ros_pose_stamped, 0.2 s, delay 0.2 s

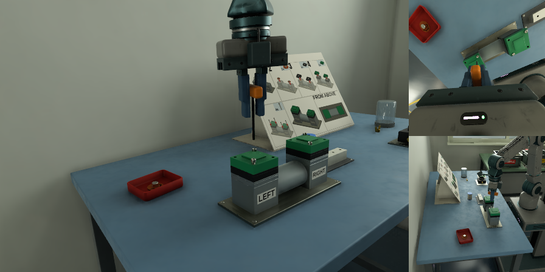R 423 219 180, 0 -1 -100, -38 -93 1, 15. Base. Camera 45 563 275, 82 -52 -26, -55 -83 -6
pose: {position: {x: 0.4226, y: 0.2187, z: 0.1795}, orientation: {x: 0.981, y: -0.192, z: -0.001, w: 0.005}}
gripper: {position: 0.0150}
base: {forward: 0.0000, left: 0.0000, turn_left: 0.000}

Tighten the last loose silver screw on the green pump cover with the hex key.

pose: {position: {x: 0.4130, y: 0.2270, z: 0.1840}, orientation: {x: 0.968, y: 0.250, z: -0.004, w: 0.002}}
gripper: {position: 0.0000}
